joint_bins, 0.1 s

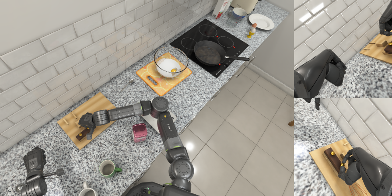R joints 90 61 -83 98 65 -66 43, 563 -323 57, 0 0 -100, 100 -2 0, 3, tips 17 35 106, 19 60 108, 6 45 63, -10 42 56, -22 42 51. L joints 85 5 -77 51 81 -27 -4, 700 -115 100, 34 -37 -87, -59 63 -50, 0, tips 21 -44 80, 17 -47 124, 6 -44 75, -10 -40 66, -22 -38 60. Torso joints 273. Base. Camera 211 -42 1046, 8 -52 -85, -95 -30 10

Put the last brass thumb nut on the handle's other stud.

128 128 128 128 128 128 128 0 128 128 128 128 128 128 128 128 128 128 128 128 128 128 128 128 128 128 128 128 128 128 0 128 128 128 128 128 128 128 128 128 128 128 128 128 128 128 128 128 128 128
